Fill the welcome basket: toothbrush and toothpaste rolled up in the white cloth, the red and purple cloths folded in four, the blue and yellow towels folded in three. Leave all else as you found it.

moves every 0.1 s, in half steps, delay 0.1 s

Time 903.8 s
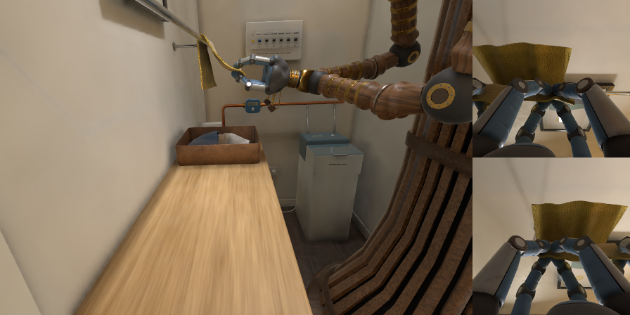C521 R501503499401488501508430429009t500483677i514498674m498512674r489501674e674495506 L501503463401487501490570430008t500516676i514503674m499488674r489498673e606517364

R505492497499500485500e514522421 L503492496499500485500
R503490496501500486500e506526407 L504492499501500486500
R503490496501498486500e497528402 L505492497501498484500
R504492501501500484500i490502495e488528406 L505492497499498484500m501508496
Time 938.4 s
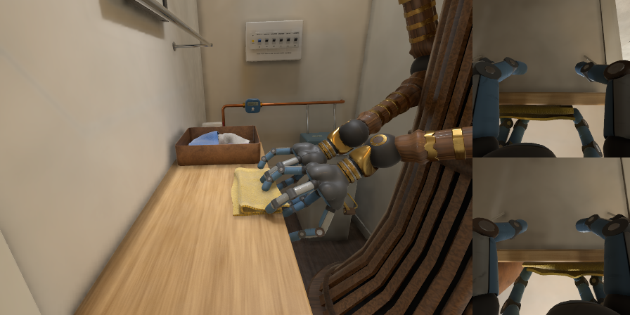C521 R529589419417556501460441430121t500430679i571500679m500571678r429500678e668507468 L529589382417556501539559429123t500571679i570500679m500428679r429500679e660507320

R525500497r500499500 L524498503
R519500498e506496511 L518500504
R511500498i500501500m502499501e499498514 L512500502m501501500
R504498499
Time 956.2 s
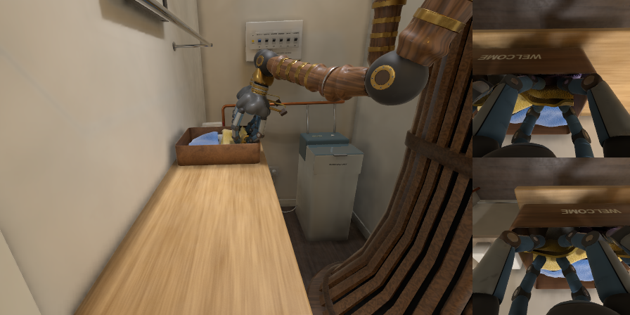C521 R506563500471596500432479430042t500469679i531500678m500530678r470500678e626518474 L505566466470596501567521428041t500530679i530500679m500470679r470500679e583509378

R503498496500500488500m500503500r496500500 L503500496500500488500t500502500i502500500m500498500r497500500
R502498498500500488500t500495500i505500500m500505500r495500500 L504500499500500488500t500505500i506500500m500495500r494500500
R502498498500500488500t500497500i503500500m500503500r497500500 L504498499500500488500t500502500i503500500m500498500r498500500
R504498499500500490500t500495500i505500500m500506500r495500500 L505498497500500490500t500506500i508500500m500494500r494500500
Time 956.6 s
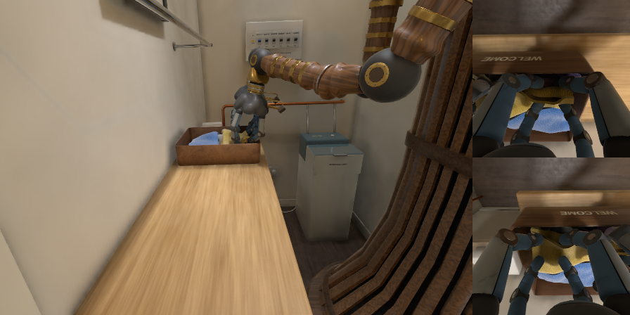C521 R506564500480598499430485430051t500464679i535500678m500535679r465500678e619519472 L506567466479598500568515428049t500535679i534499679m500466679r466500679e580507380

R504498499502500492500t500497500i503500500m500503500 L505498497500500492500t500502500i505501500m500497500r498500500
R504498499501500494500t500496500i504500500m500504500r496500500 L504498499499500494500t500505500i508501500m500495500r495500500
R503498496501500496500m500503500r497500500 L504498499499500496500t500502500m500497500r498500500
R502496498501500496500t500497500i503500500m500503500r497500500 L502498498501500496500t500504500i509502501m500496500r496500500
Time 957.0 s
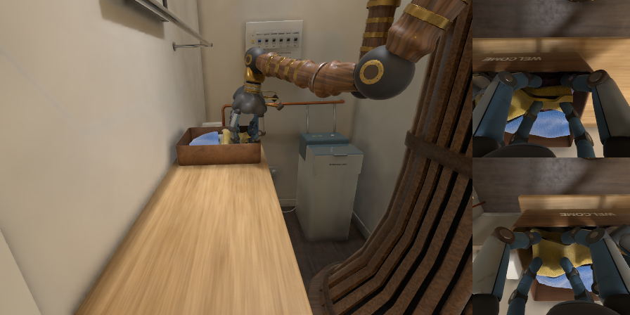C521 R507564500484599500430488430060t500460679i540500678m500540679r460500678e616519471 L506567466484599500569511429059t500539679i539499678m500461679r461500679e579506381

R502496498501500496500t500497500i503500500m500503500r497500500 Lt500502500i508502501
Ri503500500m500503500 L502496498500502498500t500503500i509502501m500497500r496500500
R502496498
R504492499 L504492499i506502501
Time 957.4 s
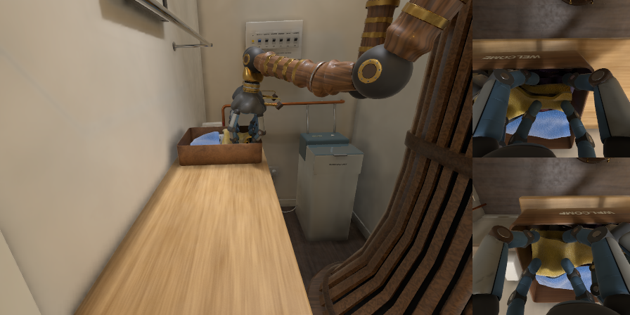C521 R507563500485599500430489430066t500458679i543500679m500543679r458500678e615519471 L506566466485599500569510428065t500543679i545500679m500458679r457500679e578506382

R504488499r499500500 L507486497
R505482497 L507480497i503501501
R505478497 L504474499500500502500i501501501e502498509
R504474499500500502500 L502470498i497500500
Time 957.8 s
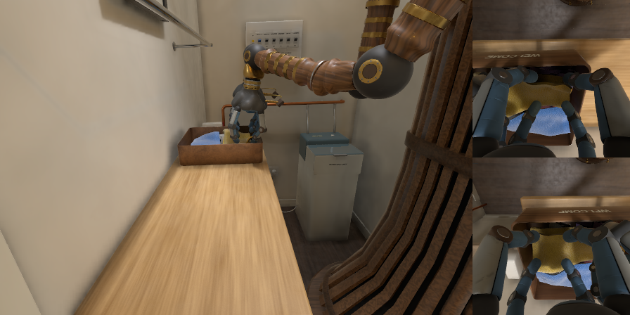C521 R507560500485599500430489430066t500457679i543500679m500543679r457500679e614519471 L507562466485599500569511428066t500543679i548501680m500458679r457500679e579506382

R502470498 L502466498500500502500i495499499
R502462498500500502500 L502458498
R502456498 L502452498500500502500
R503452496500500502500 L502448498499500504500
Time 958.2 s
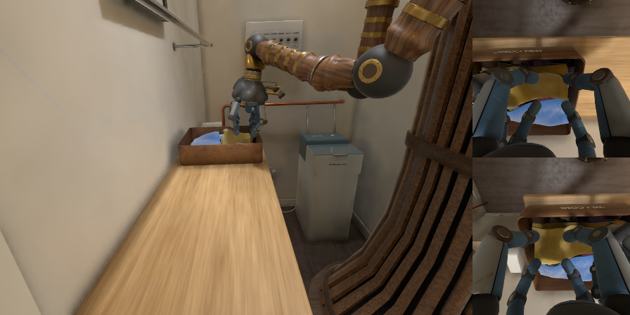C521 R508552500483599500430488430066t500457679i543500679m500543679r457500679e613519471 L507554466484599500569512428066t500543679i544500679m500458679r457500679e578505383

R503452496 L503448496i499500500
R500458498501500504500 L502454498500500502500
R500464498 L500460498500500502500
R498468498500500502500 L498466498499500504500
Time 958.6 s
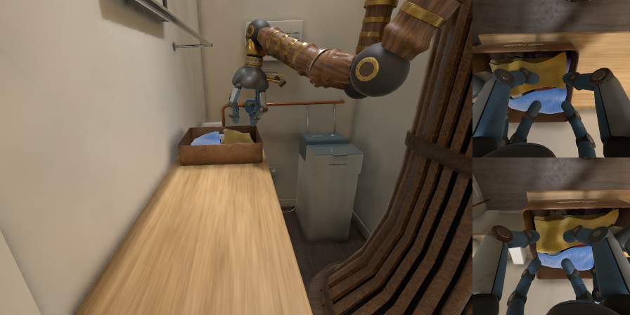C521 R507543500481598500430487430066t500457679i543500679m500543679r457500679e610518470 L507544466481598500568513428066t500543679i543500679m500458679r457500679e577505384

R496472497499500504500 L496470499
R496478497 L498476498502500502500
R498484498 L498480498502500502500
L500490498500500502500
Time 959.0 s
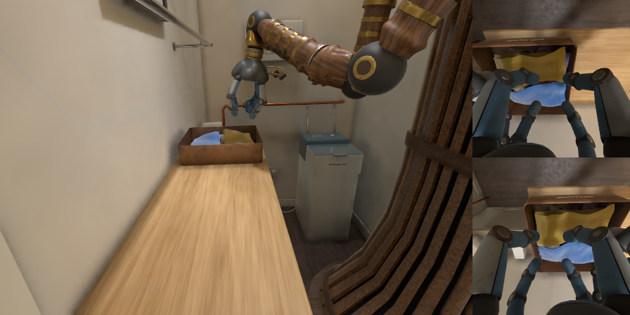C521 R506538500479598500430485430066t500457679i543500679m500543679r457500679e608518469 L506538466479598501568515428066t500543679i543500679m500458679r457500679e576504384

hold
hold
R515498499501500506500t500497500i502500500m500502500r498500500 L514496493499498504500t500502500i502500500m500497500r498500500
R529496498500500510500i503500500m500503500r497500500 L527494487500498510500
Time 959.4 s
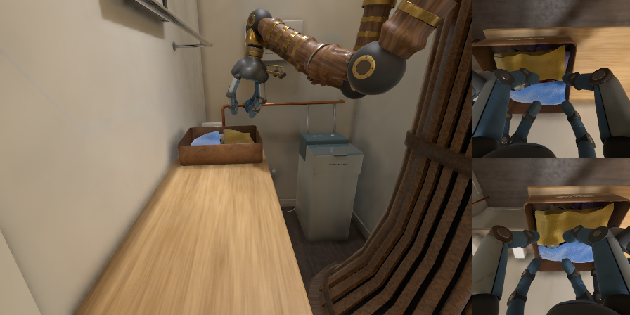C521 R507538500478598500430484430067t500457679i543500679m500543679r457500679e610518470 L507538466478598500568515428067t500543679i543500679m500457679r457500679e577504384

R541492498501500515500t500496500i504500500m500504500r496500500 L540494482501500515500t500504500i504500500m500495500r496500500
R547492497501500516500 L548496477501500516500t500502500i502500500m500498500r498500500
R550496496500500518500t500496500i504500500m500504500r496500500e598492530 L548496473499500516500t500505500i505500500m500496500r495500500
R547498497500500518500e602486531 L547496469499498516500t500502500i502500500m500498500r498500500
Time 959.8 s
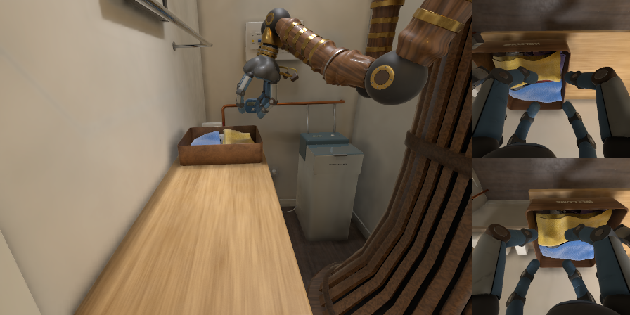C521 R516537500466594501433477430076t500452679i547500679m500547679r453500679e630518475 L516537461467594501566524428075t500547679i547500679m500453679r453500679e587510377

R544498497499500516500t500495500i505500500m500505500r495500500e595482523 L545498468499498516500t500505500i505500500m500495500r495500500
R542498496499500514500t500498500i503500500m500503500r497500500 L541500468499500514500t500502500i502500500m500498500r498500500
R538500495500500512500t500496500i505500500m500505500r495500500 L537502467500500512500t500505500i505500500m500495500r495500500
R536502495500500512500i503500500m500503500r497500500 L536504462500500512500t500502500i502500500m500498500r498500500
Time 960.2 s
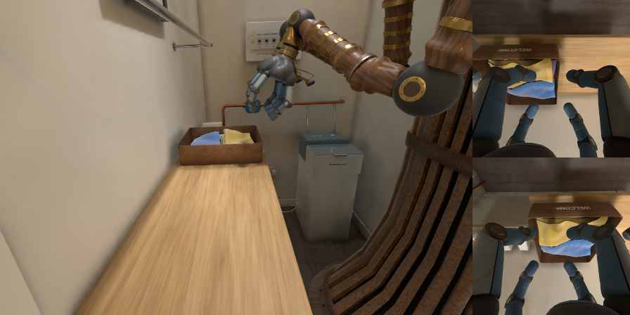C521 R526537499455590501436469430086t500447679i553500679m500553679r447500679e650513479 L525537453455590501563532429085t500553679i552500679m500448679r448500679e597515368

R536504495500500512500t500496500i505500500m500504500r495500500 L535506458500500512500t500505500i505500500m500495500r495500500
R536506495500500512500i503500500r497500500 L536508452498500512500t500502500i502500500m500498500r498500500
R534510493500498512500t500496500i504500500m500504500r496500500 L535510450498500510500t500505500i505500500m500495500r495500500
R532512494500498510500 L533512448500500510500t500501500i502500500m500498500r498500500
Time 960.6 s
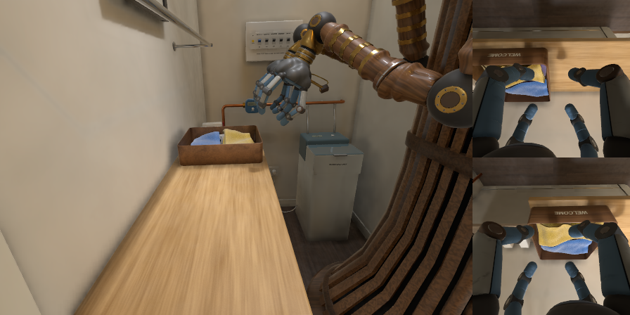C521 R533539498448585501439463430094t500443679i557500679m500557679r443500679e666507480 L532538443448586501560537429094t500557679i556500679m500444679r444500679e609518358

R530512494500500510500t500496500i504500500m500504500r496500500 L529514449500498510500t500504500i505500500m500495500r495500500
R528512493500500510500 L526514450500498508500t500501500i502500500m500498500r498500500
R524512493498500508500t500496500i504500500m500504500r496500500 L524512454498500508500t500505500i505500500m500495500r495500500
R522510494499500506500t500498500 L521510457498500508500t500502500i502500500m500498500r498500500
